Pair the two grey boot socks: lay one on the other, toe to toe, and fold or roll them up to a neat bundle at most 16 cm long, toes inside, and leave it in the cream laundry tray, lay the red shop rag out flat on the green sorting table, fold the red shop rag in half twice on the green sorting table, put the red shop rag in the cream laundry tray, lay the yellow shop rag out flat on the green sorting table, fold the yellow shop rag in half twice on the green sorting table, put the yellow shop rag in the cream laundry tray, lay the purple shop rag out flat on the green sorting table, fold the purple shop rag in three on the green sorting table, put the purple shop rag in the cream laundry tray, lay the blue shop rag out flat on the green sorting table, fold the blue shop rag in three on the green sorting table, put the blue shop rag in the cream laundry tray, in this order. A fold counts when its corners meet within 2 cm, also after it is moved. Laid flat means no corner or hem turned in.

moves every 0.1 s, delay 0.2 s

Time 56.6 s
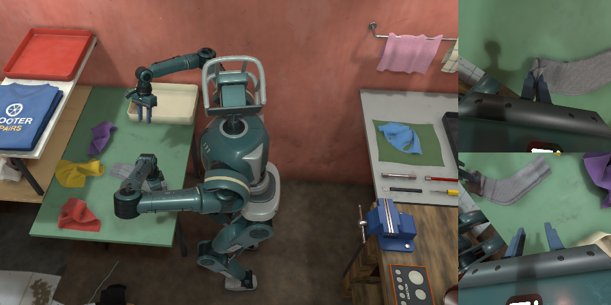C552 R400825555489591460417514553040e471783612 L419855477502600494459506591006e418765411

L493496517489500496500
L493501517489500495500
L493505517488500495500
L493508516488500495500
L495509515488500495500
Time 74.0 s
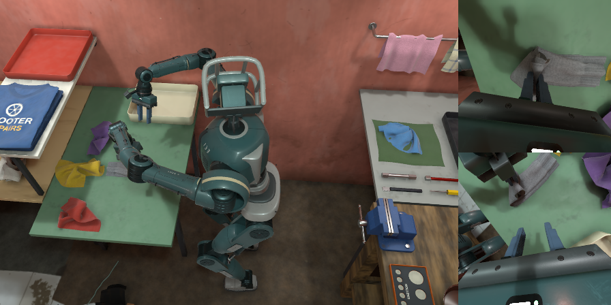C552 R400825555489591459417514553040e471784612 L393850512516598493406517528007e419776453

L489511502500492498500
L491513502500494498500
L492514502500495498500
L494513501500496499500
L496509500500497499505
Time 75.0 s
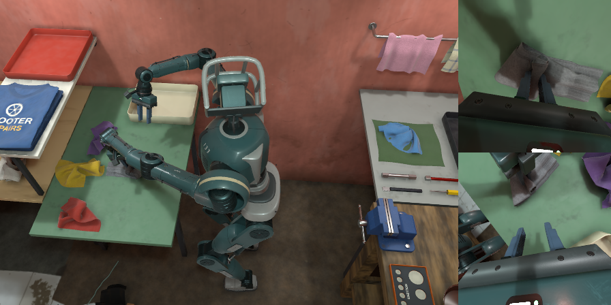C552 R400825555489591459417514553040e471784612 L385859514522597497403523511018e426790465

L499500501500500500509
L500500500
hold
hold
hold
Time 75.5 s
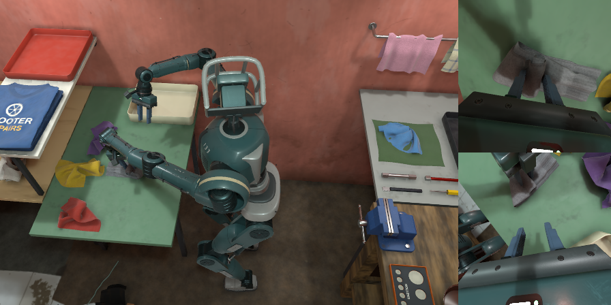C552 R400825555489591459417514553040e471784612 L384859514522597497403523511036e427791467

hold
L497487499501502503505e489491484
L495475498501504505509e482480472
Re500502500 L494471495502506507500
L498477493502508505500
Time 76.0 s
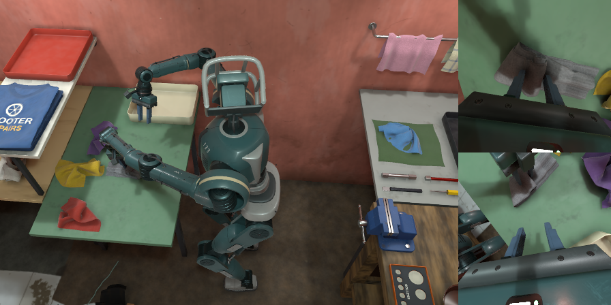C552 R400825555489591459417514553040e471783612 L384855514520598497403520513043e425790464

L499478493502511504500
L501482491502514502504
L501482490502516501500
L501482488501516501500
L503483487501516501500
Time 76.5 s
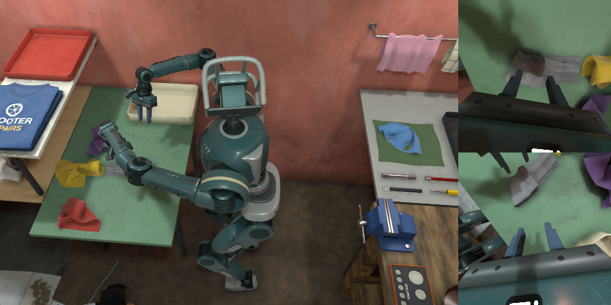C552 R400825555489591459417514553040e471784612 L383844510511599498406512532049e419778451

L503483485501516502503
L504485483502517502500
L505485483502517501500
L506486481501516501500
L507486480501516501503
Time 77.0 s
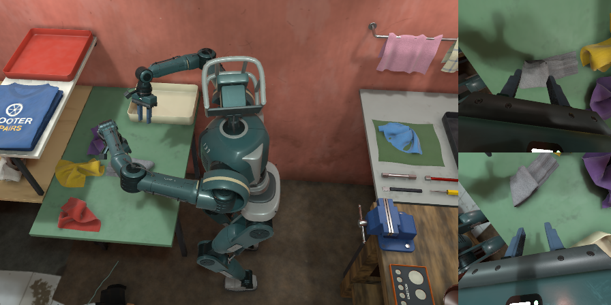C552 R400825555489591459417514553040e471784612 L385835502507600497420507560052e416771439

L508487478501516502500
L509488477501516502500
L511491475501516501500
L511492474501516501503
L512493473501516501500
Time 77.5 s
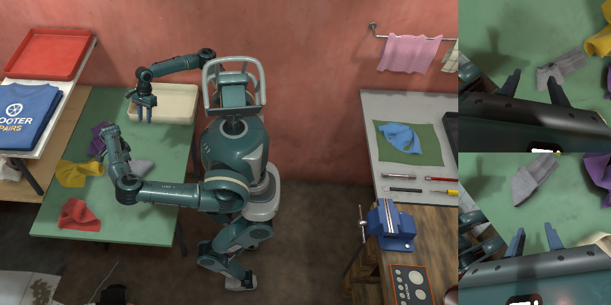C552 R400825555489591459417514553040e471784612 L389828491503600498441504581055e416765424

L513494471501516501500
L514496469501516501500e509495464
L514498471501515501500
L510499481501510501500
L504499493500503500503
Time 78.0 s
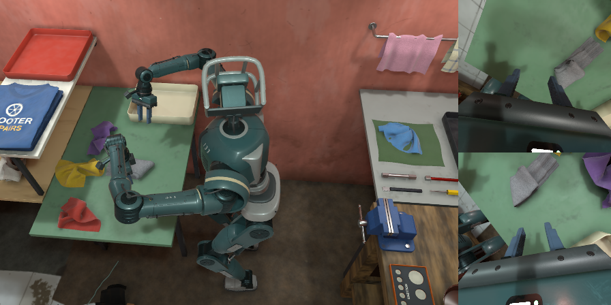C552 R400825555489591459417514553040e471784612 L397825475500600500468500595058e420763406

L500500500
hold
L500500500500500500500
hold
L500500500
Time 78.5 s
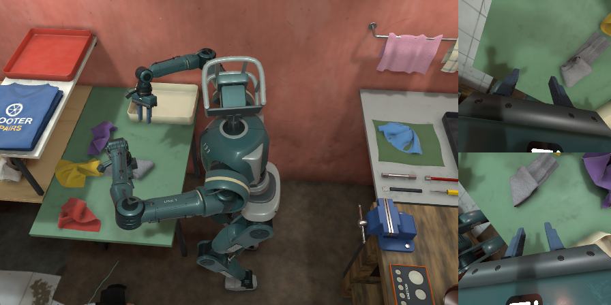C552 R400825555489591459417514553040e471784612 L398825472500600500473500596061e421763401

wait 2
R483508488503495500500
R466516476507491500500
R460520470509489500500
R463519472510490501500
R466518473510490501500e458500465
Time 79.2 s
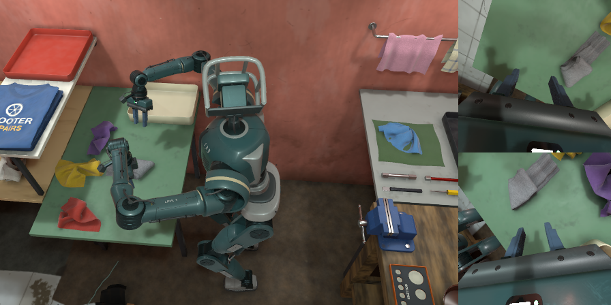C552 R393828550492593463413512548040e461785607 L398825472500600500473500596061e421763401

R467519474509489501500e462500463
R469520475509489501500e465501461
R473520477509489501500
R476520478510490502500
R479520478509490502500
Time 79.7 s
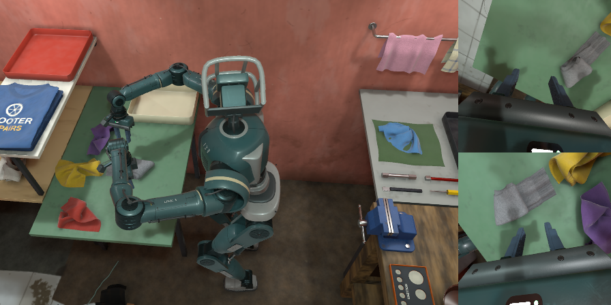C552 R375839535497597478405504532040e439787588 L398825472500600500473500596061e421762401

R482520479508491500500
R484520481506492498500
R486521481505494498500
R488522482504495497500
R490521484504496497500
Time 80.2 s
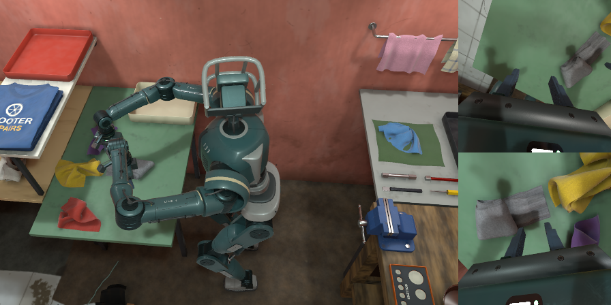C552 R364849524500600493401501515040e428789566 L398825472500600500473500596061e421763401

R492519485504496497500
R495512491
R498505497
hold
R500500500500500500500
